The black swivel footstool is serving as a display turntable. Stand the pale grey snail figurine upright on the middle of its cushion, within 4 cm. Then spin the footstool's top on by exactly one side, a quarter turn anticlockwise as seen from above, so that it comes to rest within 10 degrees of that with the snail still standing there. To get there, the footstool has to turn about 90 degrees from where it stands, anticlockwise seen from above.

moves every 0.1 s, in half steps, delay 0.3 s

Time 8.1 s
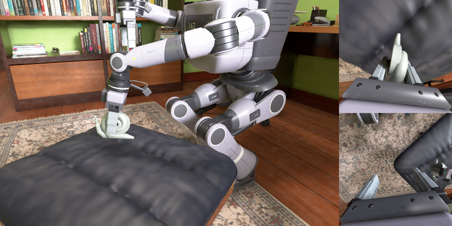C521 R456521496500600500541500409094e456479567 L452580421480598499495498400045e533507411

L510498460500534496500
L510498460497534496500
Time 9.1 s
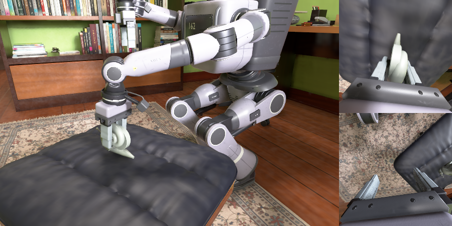C521 R456521496500600500541500409094e456479567 L456582403489599507445500417045e531511413

L500498500
L498502499
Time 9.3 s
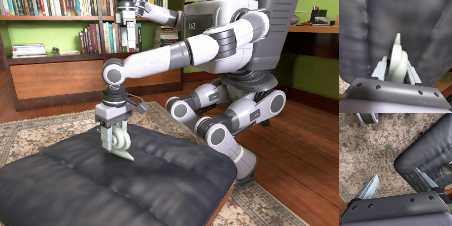C521 R456521496500600500541500409094e456479567 L456583403489599507443500418045e531511413

L498508499
L500510500
L500510500
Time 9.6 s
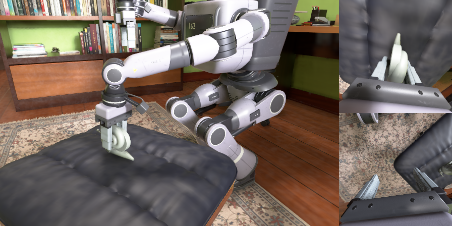C521 R456521496500600500541500409094e456479567 L456583403489599507444500417045e531511413

L500508500
L500498500
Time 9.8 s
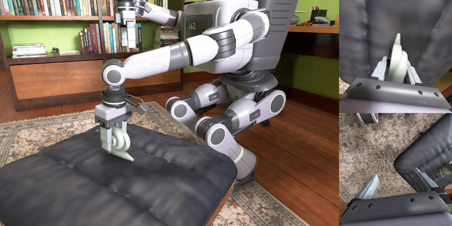C521 R456521496500600500541500409094e456479567 L456584403489599507444500417045e531512413

hold
hold
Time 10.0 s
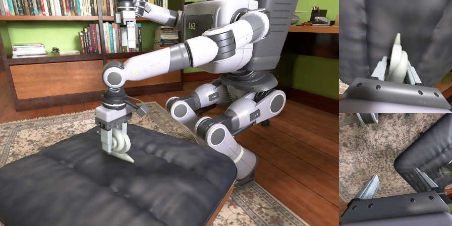C521 R456520496500600500541500409094e456479567 L456584403489599507444500417045e531512414

hold
hold
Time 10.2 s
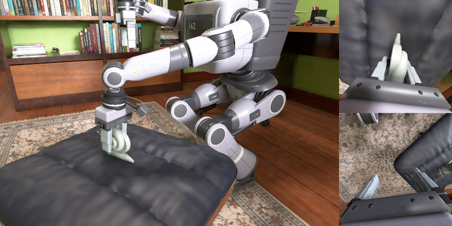C521 R456521496500600500541500409094e456479567 L456584403489599507444500417045e531512414

hold
L500500500500500500535
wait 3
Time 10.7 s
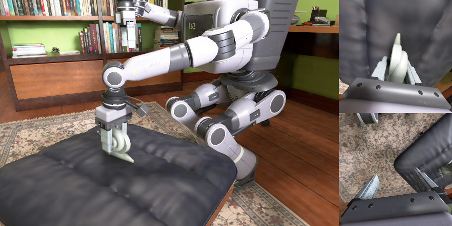C521 R456520496500600500541500409094e456479567 L456584403489599507444500417045e531512413

hold
hold
L500490500
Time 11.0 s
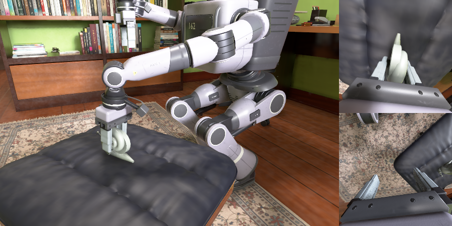C521 R456521496500600500541500409094e456479567 L456584403489599507444500417056e531512414

L503464499
L503436499
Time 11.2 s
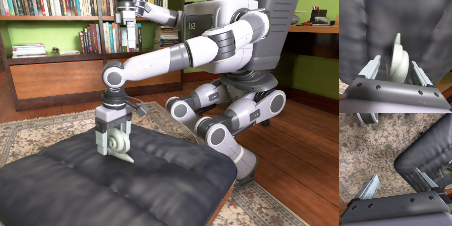C521 R456521496500600500541500409094e456479567 L456584403489599507444500417080e531512414

L505416498
L512412507501502498460
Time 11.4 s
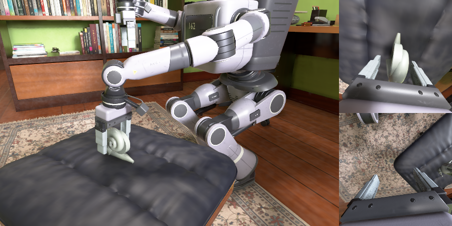C521 R456521496500600500541500409094e456479567 L456581403489599507444500417080e532511413

L527426526501502498460
L543448551499504497460e544464469
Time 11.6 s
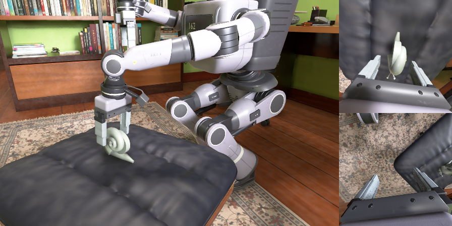C521 R456521496500600500541500409094e456479567 L456575402489599507444500417080e532509412

L556476569497506496500
L562498579498506495460
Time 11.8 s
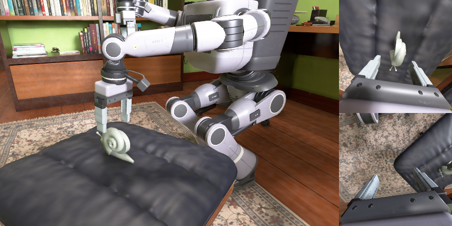C521 R456521496500600500541500409094e456479567 L458565403490599507443500418080e535504410

L565514583498506495461
L563524582498508495500
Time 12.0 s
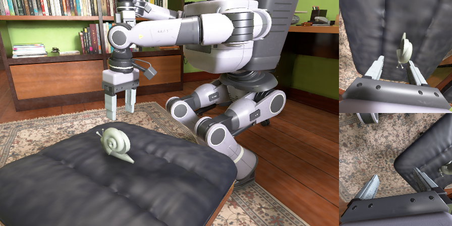C521 R456521496500600500541500409094e456479567 L463560410490599506442499419048e540501406

L562536579498508495500
L559546577498506495500
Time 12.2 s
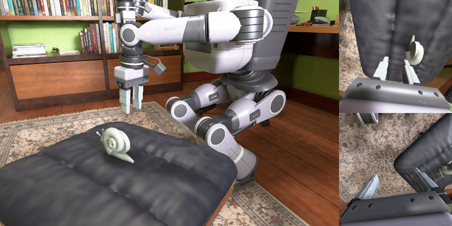C521 R456521496500600500541500409094e456479567 L470561418492600505440499420040e545499404

L558550574498506495500e505514498
L558552574497506496500e503512499
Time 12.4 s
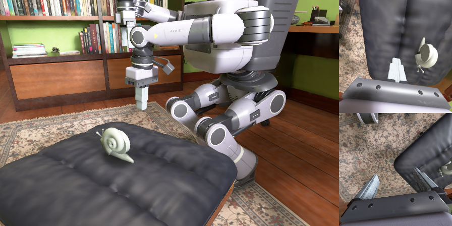C521 R456521496500600500541500409094e456479567 L478564429494600504437499422000e550501402

L557552572497506496500
L557552572498506495500
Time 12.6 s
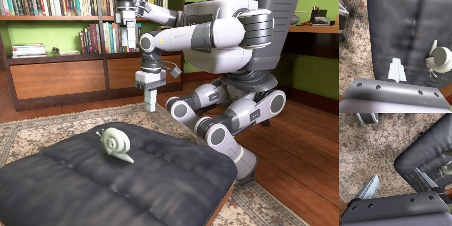C521 R456520496500600500541500409094e456479567 L483568435495600503436499423000e550502401

L554552572500506496500
L555554571499506497500
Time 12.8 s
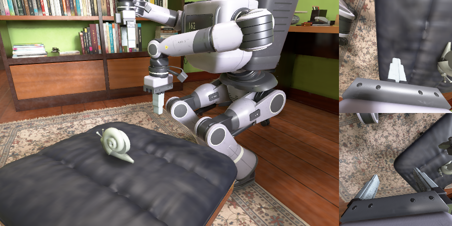C521 R456520496500600500541500409094e456479567 L489574443496600502434499425000e550503401

L547562560497504496500
L540570549497504496500e472534519
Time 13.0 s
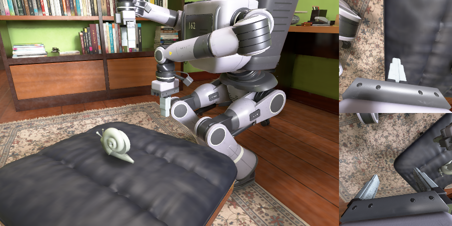C521 R456521496500600500541500409094e456479567 L495579451498600502433500426000e549506402

L524570531e480534516
L510548515
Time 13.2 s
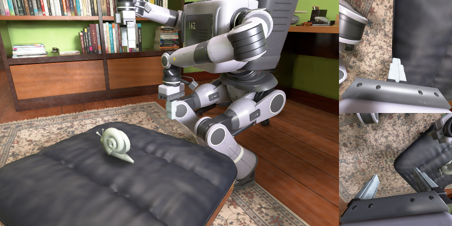C521 R456521496500600500541500409094e456479567 L501585458499600501431500428000e547509403

L503520504
hold
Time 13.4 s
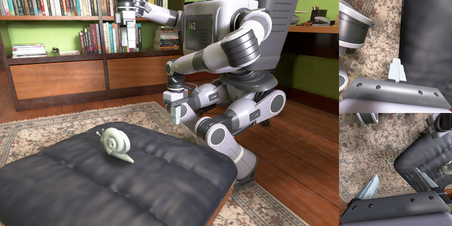C521 R456521496500600500541500409094e456479567 L505593463500600500430500428000e544513405

hold
L499524497
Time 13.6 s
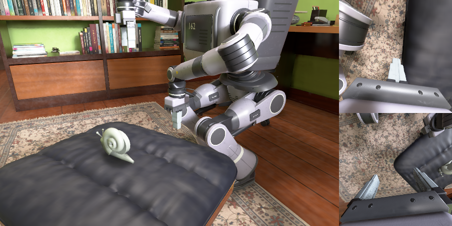C521 R456520496500600500541500409094e456479567 L505597464500600500430500428000e543517407

L497548496
L499560497
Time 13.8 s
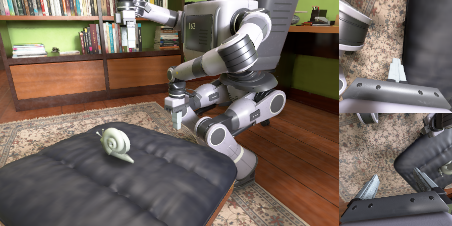C521 R456520496500600500541500409094e456479567 L505598464500600500430500428000e543517407

L498556495
L494544490
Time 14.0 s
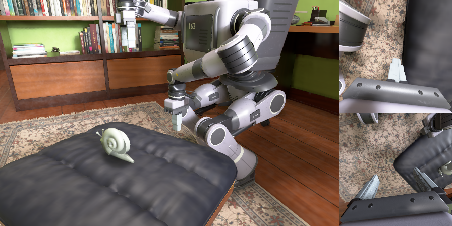C521 R456520496500600500541500409094e456479567 L505601464500600500430500428000e543518407

L486528483
L485512481
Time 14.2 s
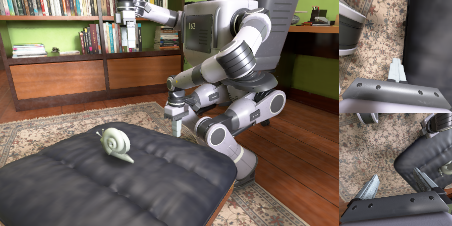C521 R456520496500600500541500409094e456479567 L505607463500600500430501428000e543521408

L484502483
L480498478
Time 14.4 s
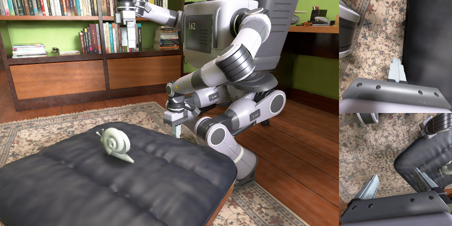C521 R456520496500600500541500409094e456479567 L504612462500600500430500428000e543524409

L473498470
L468498462
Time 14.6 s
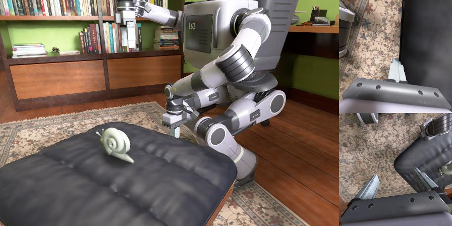C521 R456520496500600500541500409094e456479567 L503613461501600501430502428000e543524409

L461498454
L454498446
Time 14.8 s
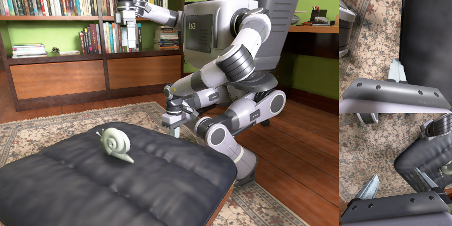C521 R456520496500600500541500409094e456479567 L503613461502600503430504429000e543524409

L449498438
L452500445
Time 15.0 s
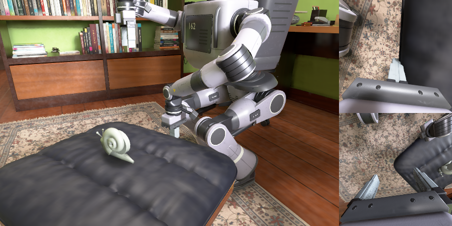C521 R456520496500600500541500409094e456479567 L503613461504600505430506429000e543524409

hold
L479494475
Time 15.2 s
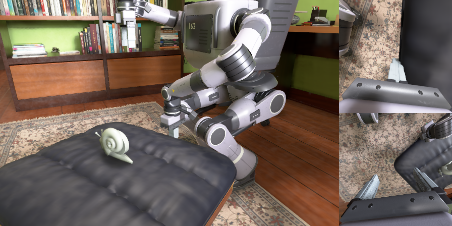C521 R456521496500600500541500409094e456479567 L502613459505600505431507428000e543524409

hold
hold
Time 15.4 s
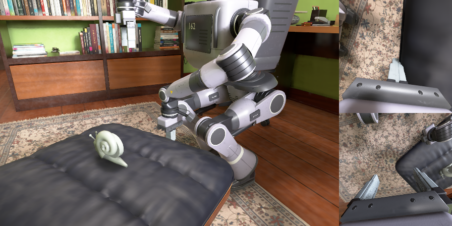C521 R456521496500600500541500409094e456479567 L499613456503600503431504428000e543523409

hold
L477492476
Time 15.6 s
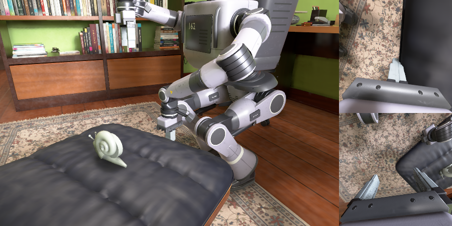C521 R456520496500600500541500409094e456479567 L499613456503600503431504428000e543523409

L473492470e494486499
L469492465
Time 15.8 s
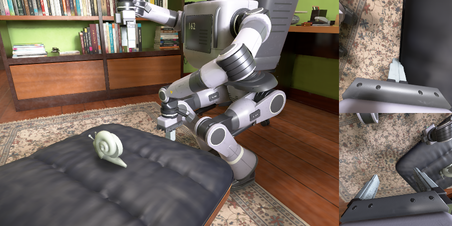C521 R456520496500600500541500409094e456479567 L499613456502600503431504428000e543523409

L465492460
L460492456
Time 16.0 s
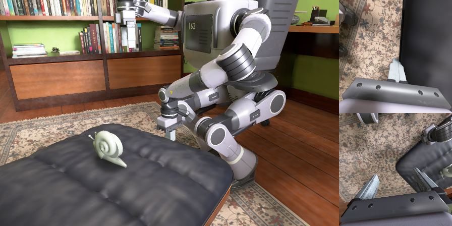C521 R456520496500600500541500409094e456479567 L499613456503600503430504428000e543523409

L458492452
L459492453
